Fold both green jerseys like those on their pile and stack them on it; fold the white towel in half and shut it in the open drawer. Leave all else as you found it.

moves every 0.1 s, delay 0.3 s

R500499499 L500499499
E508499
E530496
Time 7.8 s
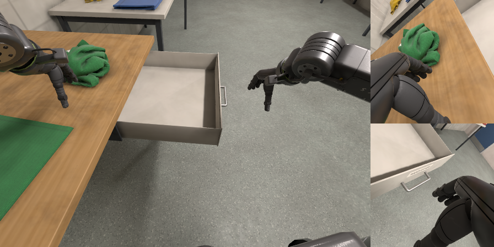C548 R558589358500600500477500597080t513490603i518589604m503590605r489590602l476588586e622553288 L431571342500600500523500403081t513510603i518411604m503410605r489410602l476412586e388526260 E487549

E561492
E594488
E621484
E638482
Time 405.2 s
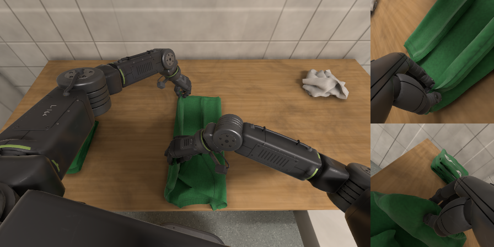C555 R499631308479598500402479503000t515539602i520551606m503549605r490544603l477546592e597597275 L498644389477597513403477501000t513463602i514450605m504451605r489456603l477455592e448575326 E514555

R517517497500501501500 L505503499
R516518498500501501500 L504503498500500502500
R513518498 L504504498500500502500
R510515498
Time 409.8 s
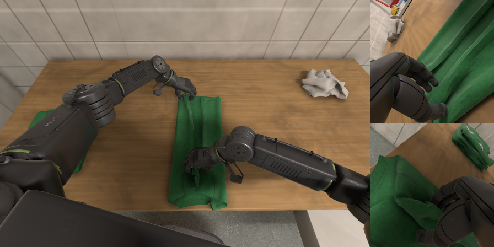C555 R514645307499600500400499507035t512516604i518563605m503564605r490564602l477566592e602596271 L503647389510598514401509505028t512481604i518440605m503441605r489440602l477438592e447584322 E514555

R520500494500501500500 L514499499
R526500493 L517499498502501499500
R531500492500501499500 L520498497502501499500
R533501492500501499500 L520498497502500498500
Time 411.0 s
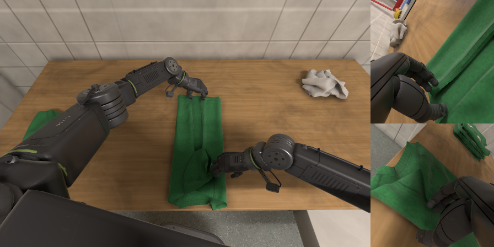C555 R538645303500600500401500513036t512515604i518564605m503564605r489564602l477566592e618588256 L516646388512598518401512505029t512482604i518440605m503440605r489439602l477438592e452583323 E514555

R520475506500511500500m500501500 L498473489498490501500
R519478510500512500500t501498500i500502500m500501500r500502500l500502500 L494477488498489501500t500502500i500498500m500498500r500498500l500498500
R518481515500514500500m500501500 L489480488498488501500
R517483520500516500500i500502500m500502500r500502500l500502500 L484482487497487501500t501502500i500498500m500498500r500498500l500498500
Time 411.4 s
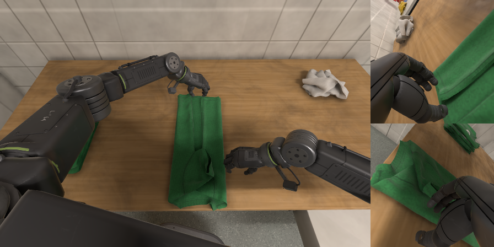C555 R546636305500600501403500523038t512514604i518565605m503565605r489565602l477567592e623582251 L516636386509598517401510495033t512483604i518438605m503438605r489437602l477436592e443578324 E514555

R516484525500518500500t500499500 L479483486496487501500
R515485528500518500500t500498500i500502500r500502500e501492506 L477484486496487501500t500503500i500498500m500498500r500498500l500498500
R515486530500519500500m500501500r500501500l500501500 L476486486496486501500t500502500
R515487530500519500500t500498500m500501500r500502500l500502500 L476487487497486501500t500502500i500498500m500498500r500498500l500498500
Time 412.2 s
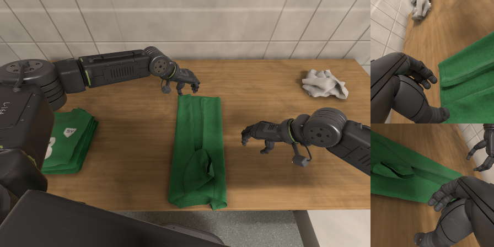C555 R557626321500600500419500558045t513511604i518568605m503568605r489569602l477571592e625577251 L504626378501599513406506465040t513487604i518434605m503434605r489434602l477432592e424568322 E514555

R514492522500517499500m500501500 L485492492497487500500i500499500
R514493522500517499500t500499500i500501500m500501500r500501500l500501500 L487492493497488500500t500502500i500498500m500498500r500498500l500499500
R514493521501517500500t500499500m500501500r500501500 L487493493498488500500i500499500r500499500
R514493521501517500500t500499500i500501500m500501500r500501500 L488493493498488500500t500502500i500498500r500499500l500499500
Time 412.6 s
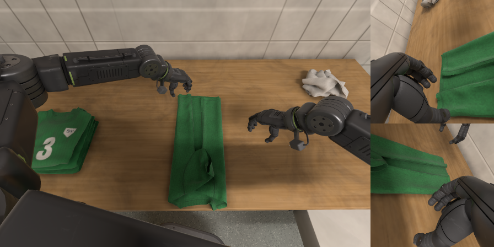C555 R562623330500600500433500574046t513510604i518569605m503569605r489569602l477571592e624577254 L497623375499599510413504450044t512489604i518432605m503432605r489432602l477430592e417563319 E514555

R514494520501517500500t500499500m500501500r500501500 L487494494498487499500i500499500r500499500
R513494520501518499500t500499500i500501500m500501500r500501500l500501500 L488494494498487499500t500502500i500498500m500498500r500498500l500498500
R513495520501518499500t500499500i500501500 L488495495498487499500i500499500
R513496519500517500500t500499500i500501500m500501500r500501500 L490496495498488499500i500499500
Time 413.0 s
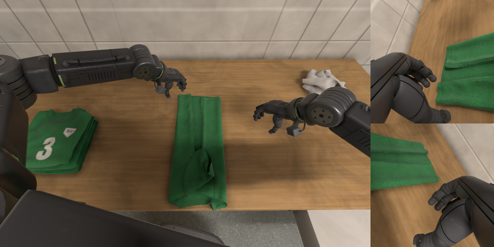C555 R567621338500600500450500586048t513509604i518570605m503570605r489570602l476572592e623577256 L493621372498600507422503438047t512491604i518431605m503431605r489431602l477428592e413562317 E514555

R512497518500516500500t500499500 L491497496499489499500i500499500l500499500
R510497515500515500500t500499500i500501500m500501500r500501500 L492498496499490499500t500501500m500499500r500499500
R508497512501512499500 L494498497499491499500
R506498509501509499500 L496498498499493499500
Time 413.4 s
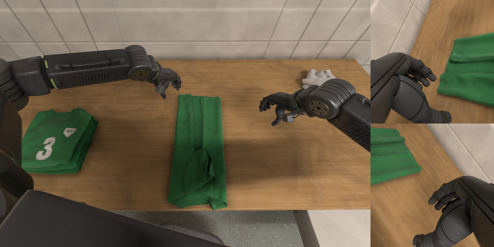C555 R572619345500600500469500595050t513508604i518571605m503571605r489571602l476573592e621577260 L489619371499600504432502426050t512492605i518429605m503429605r489429602l477427592e410562315 E514555

L497499499
hold
R500500500500501500500
R500500499
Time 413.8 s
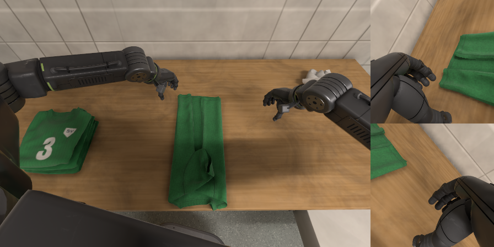C555 R575619350500600500483500599051t513507604i518571605m503571605r489572602l476573592e619578263 L487619370500600503440502420051t512493605i518429605m503428605r489428602l477426592e408562314 E514555

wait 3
R500499499
hold
hold
L501501493500503500500m500501500
L501502487500505500500t500499500m501500500r500502500l500502500
L502504478500509501500t501494500i500503500m500501500
L503505471499512501500t500498500m500502500
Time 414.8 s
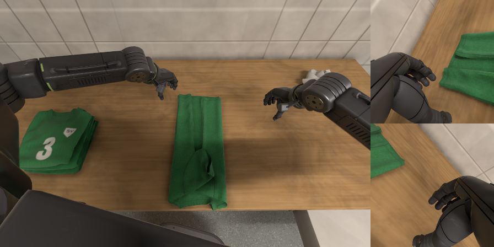C555 R575619350500600500484500599051t513507604i518571605m503571605r489572602l476573592e619578263 L487619370500600503441502420051t512493605i518429605m503428605r489428602l477426592e408562314 E514555

L504507465499515501500t500494500i500504500m500502500r500502500l500502500e494499495
L505509462498516501500t501486498i500508499m500505499r500503500l500503500e493497495
L506510460498517502500t500499500i500501500m500501500
L506511460498517502500t500493499i500505500m500503500r500504500l500503500
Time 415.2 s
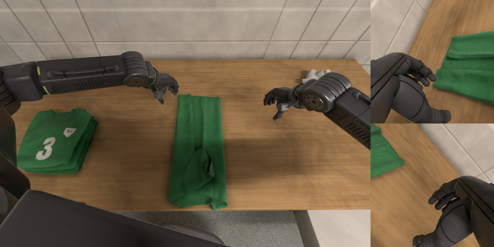C555 R575619350500600500484500599051t513507604i518571605m503571605r489572602l476573592e619578263 L488620363499600503432501427046t513489605i518431605m503430605r489430602l477428592e405562311 E514555

L507511461498517502500t499505501i500499501m500502501
L508512461498517502500t500501500i500502500l500502500
L508513461498516502500t500501500m501500500r500502500l500502500
L509514461498516502500i500502500m500503500r500503500l500502500
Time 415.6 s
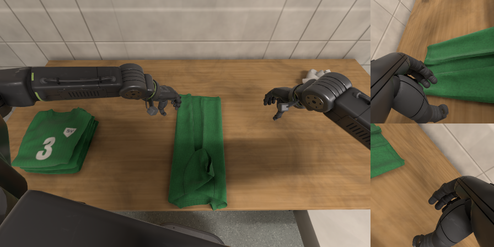C555 R575619350500600500484500599051t513507604i518571605m503571605r489572602l476573592e619578263 L490624351498600502420499440037t513483604i518435605m503432605r489433602l477432592e404562310 E514555

L509515461498517502500t500498500m500501500r500502500l500502500
L510516461498519503500t501492499i500504500m500503500r500503500l500503500
L510518460498520504500t500499500i500501500m500503500
L511520459498520504500t500494499i500505499m500503499r500502500l500502500
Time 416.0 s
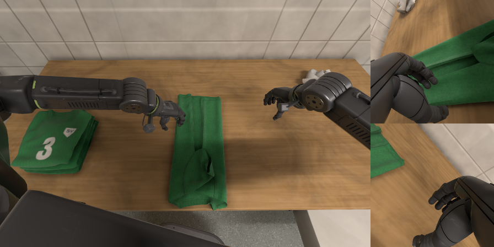C555 R575619350500600500484500599051t513507604i518571605m503571605r489572602l476573592e619578263 L492628338495600501410496457035t513484604i518437605m504434605r489436602l477434592e403564310 E514555

L513521460498519504500t499502501i500501500m500502500e518508512
L514521463498518504500t500498500i500502500r500502500l500502500
L516519467498515503500t501490498i500505499m500503500
L518517471498511502500t500499500i500501500m500501500
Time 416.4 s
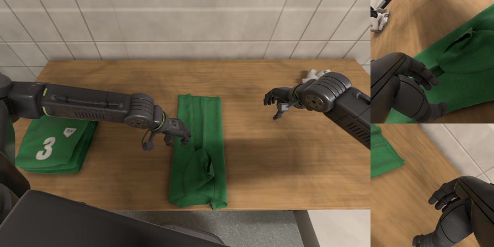C555 R575619350500600500484500599051t513507604i518571605m503571605r489572602l476573592e619578263 L497636322490600500402491482027t513479604i518441605m503438605r489439602l477437592e408568312 E514555

L522515477499507501500t500496500i500502500m500502500r500501500
L527513482t499506501i500497501
L533510486
L539507489500500500500
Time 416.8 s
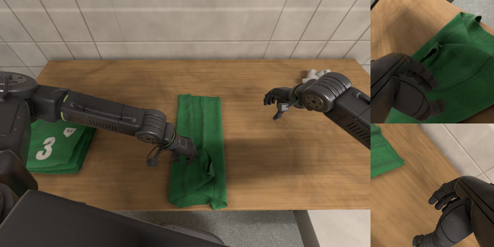C555 R575619350500600500484500599051t513507604i518571605m503571605r489572602l476573592e619578263 L501642313487599500401487498019t513474603i518444605m504440605r489440602l477439592e414571316 E514555

L544503491
L547501491
L544500492
L538499494t500502500i500499500m500499500r500499500l500499500e539506506
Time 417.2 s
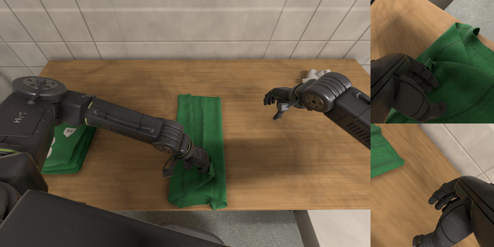C555 R575619350500600500484500599051t513507604i518571605m503571605r489572602l476573592e619578263 L512646307486599500401486501025t512479604i518441605m504441605r489441602l477439592e425577320 E514555

Re501497500 L528492499501498498500
L517484505501495497500t500503500i500498500m500498500r500498500l500498500
L509472514502490496500
L505463520502486495500t500502500i500497500m500498500r500497500l500498500
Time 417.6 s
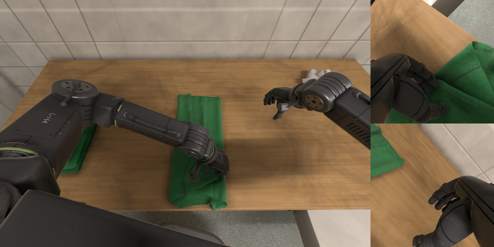C555 R575619350500600500484500599051t513507604i518571605m503571605r489572602l476573592e619578263 L529646305486599500401486501027t512480604i518441606m504441605r489441602l477438592e442581323 E514555

L502463524502484495500i500498500m500498500r500498500
L500470526501483495500t500503500i500497500m500497500r500497500l500497500
L497478527501484496500
L494483527501484496500i500498500m500498500r500498500
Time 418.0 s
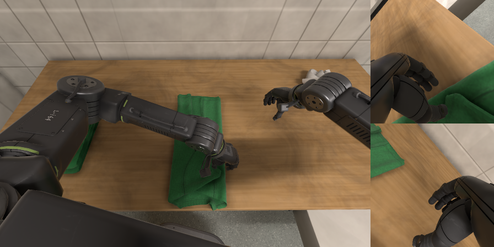C555 R575619350500600500484500599051t513507604i518571605m503571605r489572602l476573592e619577263 L533637310490600500401490489031t512483604i518439606m503439605r489438602l477436592e441578324 E514555

L490487527501484497500t501503501i500498500m500498500r500498500l500498500
L487489528501483497500i500498500m500497500r500497500l500498500
L484490530501483498500t500503500i500497500m500497500r500497500l500497500
L482491532501482498500t500502500e484493498
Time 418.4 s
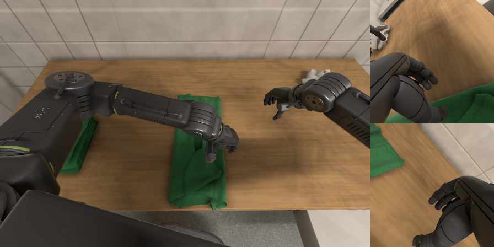C555 R575619350500600500484500599051t513507604i518571605m503571605r489572602l476573592e619577263 L532629320495600500405495469036t512485604i518436606m503436605r489436602l477434592e437576324 E514555

L479492533501482498500t500503500i500497500m500497500r500497500l500497500
L476494534501481498500t500502500m500498500
L474496532501482499500t500503500i500497500m500497500r500497500l500497500
L475497530501484499500
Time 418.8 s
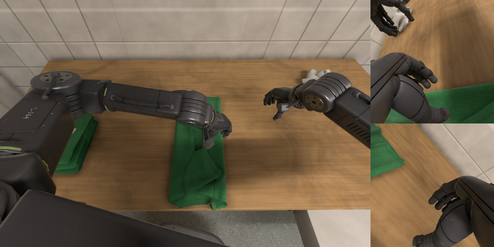C555 R575619350500600500484500599051t513507604i518571605m503571605r489572602l476573592e619577263 L527626331498600500413498450043t513488605i518433606m503433605r489433602l477431592e431574323 E514555

L478498525501486499500t500502500r500498500
L483498519500489500500
L490499511
L495499505
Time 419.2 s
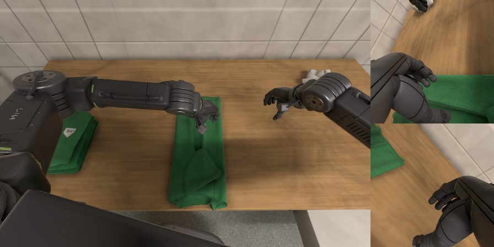C555 R575619350500600500484500599051t513507604i518571605m503571605r489572602l476573592e619577263 L519624342500600500426500433048t512491605i518430606m503430605r489430602l477428592e425574321 E514555

hold
hold
hold
B501497505
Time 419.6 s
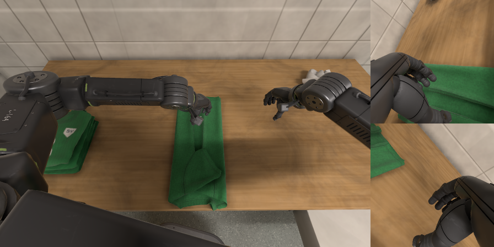C555 R575619350500600500484500599051t513507604i518571605m503571605r489572602l476573592e619577263 L515624346500600500431500428049t512492605i518430606m503430605r489429602l477428592e424573320 E514555

B503488519
B505478537
B507470549
B508468552
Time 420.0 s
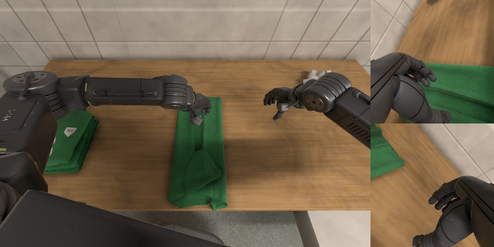C555 R576618350501600500484500599051t513507604i518571605m503571605r489572602l476573592e621577263 L516624346500600500431500428049t512492605i518430606m503430605r489429602l477428592e425573320 E514555

B507471546
B504480532
B502492514
hold
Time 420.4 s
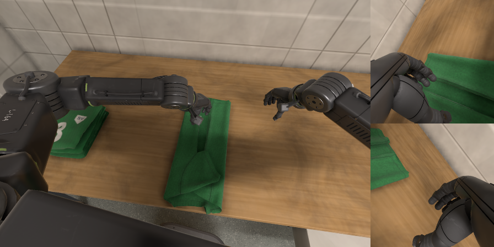C555 R575619350500600500484500599051t513507604i518571605m503571605r489572602l476573592e618577263 L515624346499600500431500428049t512492605i518430606m503430605r489429602l477428592e423573320 E514555

hold
hold
hold
hold
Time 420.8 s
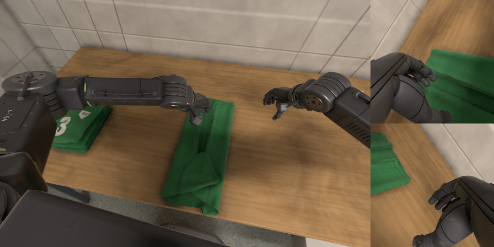C555 R575618350501600500484500599051t513507604i518571605m503571605r489572602l476573592e620577263 L515624346500600500431500428049t512492605i518430606m503430605r489429602l477428592e424573320 E514555

hold
hold
hold
E491500
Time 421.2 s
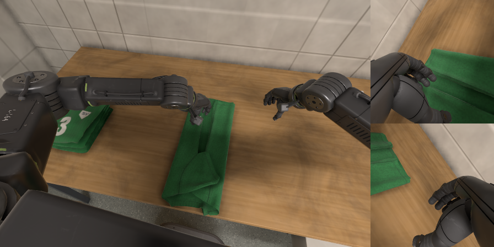C555 R575619350500600500484500599051t513507604i518571605m503571605r489572602l476573592e619577263 L515624346500600500431500428049t512492605i518430606m503430605r489429602l477428592e423573320 E514555

E473500
E457500
E456500
hold
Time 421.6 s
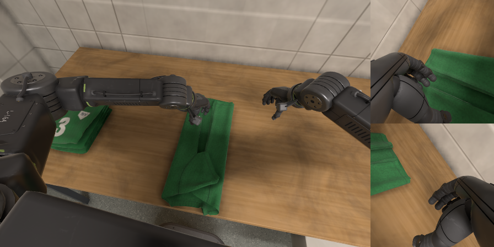C555 R571619352500600500480500598051t513507604i518571605m503571605r489572602l476573592e618577267 L511624346500600500434500425049t512492605i518430606m503430605r489429602l477428592e421573317 E512555

hold
hold
hold
hold
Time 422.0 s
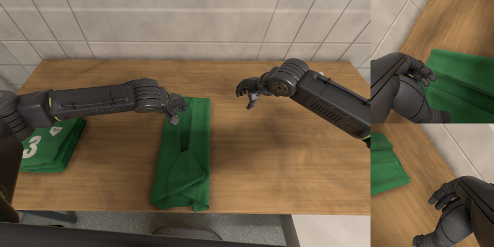C555 R553619361500600500466500594051t513507604i518571605m503571605r489572602l476573592e612577284 L495624346500600500445500416049t512492605i518430606m503430605r489429602l477428592e409573304 E503555

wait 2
R495500502 L499500503500499500500i500499500
R489501505500501500500l501501500 L497500509500498500500t500501500m500499500l500499500
R482502509 L496501516500497500500
R477504512500502500500t500499500i500501500m500501500r500501500 L494502521500496500500i500499500r500499500
R473507515500503500500 L493503525500496500500t500501500m500499500
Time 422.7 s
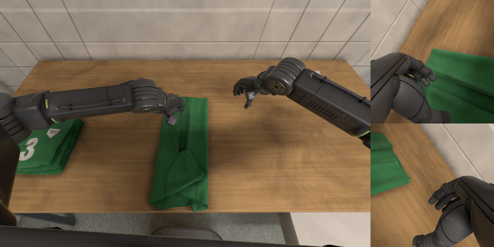C555 R551619362500600500465500594051t513507604i518571605m503571605r489572602l476573592e611578286 L494624347500600500446500416049t512492605i518430606m503430605r489429602l477428592e409573304 E503555

R470509517 L493505527501495500500t500501500i500499500m500499500l500499500
R469511517501503500500 L494507528501495500500
R470513516t500499500l500501500 L494509527501495500500t500501500i500499500m500499500r500499500
R472514515501503500500 L494511527501495500500
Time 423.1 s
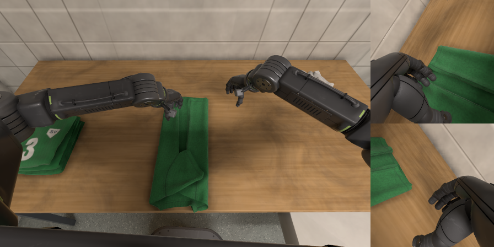C555 R545620366500600499467501595052t513507604i518572605m503572605r489572602l477574592e606580290 L492625353500600499450499414051t512492605i518429606m503429605r489428602l477426592e411573304 E503555

R474516514i500501500m500501500r500501500 L495512526501495500500t500501500m500499500r500499500
R475517514501502500500 L496513526501495500500
R477518513501502500500 L497513525500495500500t500501500i500499500m500499500r500499500l500499500e515503507
R478519512501503500500 L497515525500495500500e516503507
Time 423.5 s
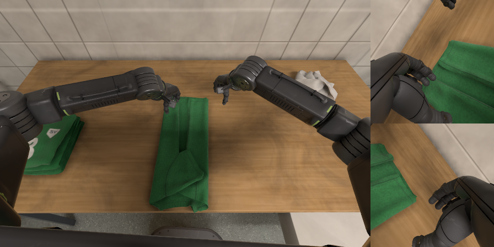C555 R533626372500600499471501596053t512506604i518572605m503572605r489573602l477575592e593584298 L490629364500600500455500410053t512493605i518428606m503428605r489427602l477425592e415575306 E503555

R480521512 L498516524501495500500
R482523511501502500500 L498520523501495500500
R483526510501502500500 L499523521501496500500
R485527508500502500500 L499525519501496500500
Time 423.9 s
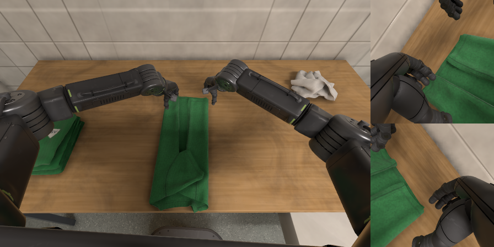C555 R525632377500600500473500596054t512506604i518573605m503573605r489574602l477575592e584586301 L489634374500600499461499408054t512494605i518427606m503427605r489427602l477424592e420576308 E503555

R487526507500502500500e475505504 L499524517501497500500
R491522505 L499520513501497500500
R494516503501501500500 L500516509
R497510501 L500509504
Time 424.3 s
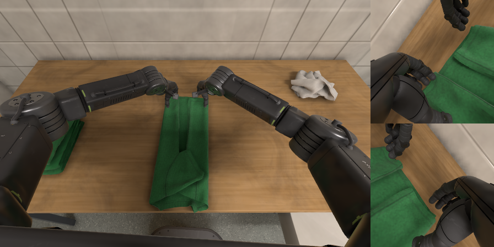C555 R519641381500600499476501597054t512506604i518573605m503573605r489574602l477575592e575589302 L488642382500600500466500406055t512494605i518427606m503427605r489426602l477425592e427580310 E503555

L500504501
hold
hold
hold
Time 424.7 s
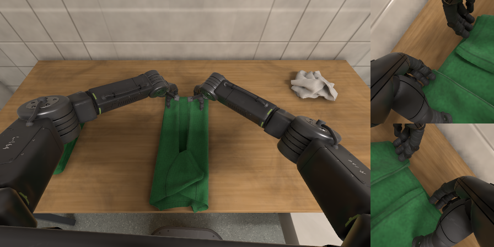C555 R517647382500600500477501597054t512506604i518573605m503573605r489574602l477575592e571590303 L488647385500600500467500405055t512494605i518427606m503427605r489427602l477425592e430582310 E503555

R500500498 L501500498
R500501497
R499502496500501501500 L501502497
R499503495 L501502496500499500500
L501503496
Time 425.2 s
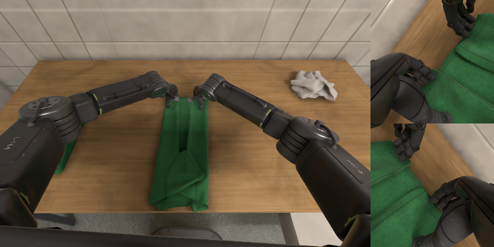C555 R517648382500600500477500597054t512506604i518573605m503573605r489574602l477575592e571590303 L488648385500600500468500405055t512494605i518427606m503427605r489427602l477425592e430582310 E503555

R500502496501500500500 L501502496
hold
R500500498
hold
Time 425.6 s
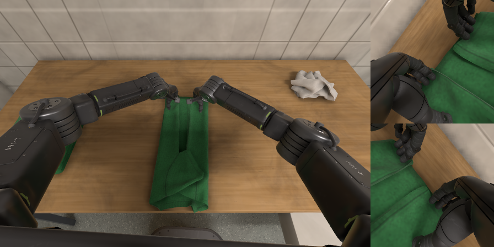C555 R517649381499600500478500597054t512506604i518573605m503573605r489574602l477575592e571591302 L488649384500600500468500405055t512494605i518427606m503427605r489427602l477425592e430583310 E503555

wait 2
R500501499 L500501499
R500502499 L500502499
R500503499 L500503499
R500503499 L501503499
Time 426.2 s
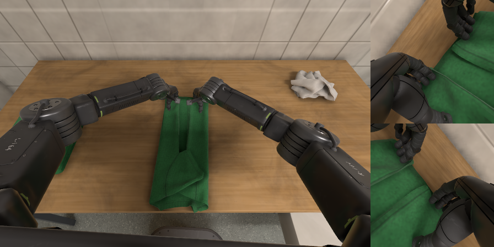C555 R517649381500600501477499597054t512506604i518573605m503573605r489574602l477575592e571592302 L488649384500600500468500405055t512494605i518427606m503427605r489427602l477425592e430583309 E503555

R500503498 L501503498
R501503498 L500503498
R501503499 L500503498
R501503499
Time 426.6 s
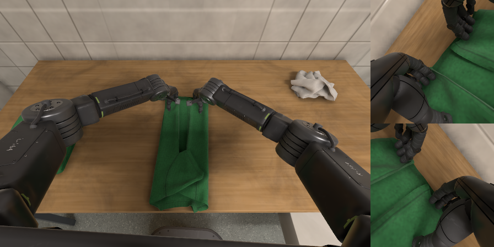C555 R516650381500600501477499597054t512506604i518573605m503573605r489574602l477575592e571592302 L488650384500600500468500405055t512494605i518427606m503427605r489427602l477425592e431584309 E503555

Rm501500500 Li499500500
Lt501501500
hold
Rt500503500i500498500r500496500l500496500 Lt501497500i500501500m500501500r500504500l500504500
R500503498t500508500i500495500m500498500r500494500l500494500 L500503498t501488499i500506500m500503500r500505500l500506500
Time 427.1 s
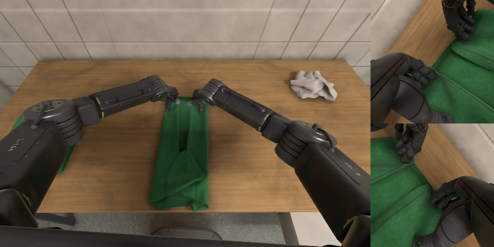C555 R517651382500600501477499597055t513506604i518573605m504573605r489574602l477575592e571592302 L489651384500600501468501405055t512494605i517427605m503427605r489426602l477425592e431584310 E503555

R501503497t501516499i499491500m500496500 L499503497t502477497i500511499m500506499
R501502497t502526496i499486499m500493500r500496500l499497500 Lt503466492i500518498m501510499r500504500l500503500
R501502497t503530493i499483498m500490499r500496500l500497500 L499502497i500517497m500511498r500506500l500505500
R501503497t502519495m500490499r500494500l500494500 L499502497t501487496i500512498m500510499r500509500l500508500
R501502496t500507498i500494499m500494500l500495500 L499502496t499500500i500505499m500506500r500507500
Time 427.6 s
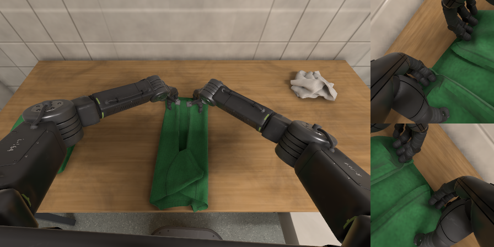C555 R517651381500600501477499597038t513518604i517566605m504570605r489568602l477569592e571593302 L488651384500600501468501405030t514476603i517435605m503432604r489431602l477431592e431584310 E503555

Rt499491503i500502501m500499501r500499500l500499500 Lt499511504i500498501m500500501r500501500l500501500
R501501495t498482505i501507502m500502502r500502500l500502500 L498501496t498519505i500493502m500496502r500497500l500496500
R501502496t498480504i501508501m500503501r500503500l500503500 L498502496t498520505i500492502m500495502r500495500l500495500
R501502496t499484503i501506501m500500501r500501500l500501500 L498502496t499516503m500497502r500498500l500498500
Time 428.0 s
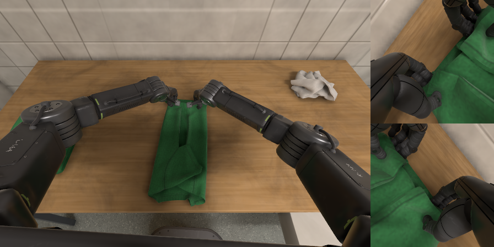C555 R517651380499600501477499597012t514535600i517557604m504562604r489563602l477564592e572593301 L488651383500600501468501405010t514465599i517444604m503440603r489439602l477438592e430584309 E503555

R501503496t499488501i500504500 Lt499512501i500495500
Rt500493501i500501501m500496501r500497500l500498500 L499503497t500507501i500498501m500501501r500502500l500503500
R502503496t500503500i500499500m500499500r500495500l500496500 L499504496i500499500
Rt501515497i500494499m500497499r500495500l500495500 L498504496t500499500m500501500r500505500l500505500
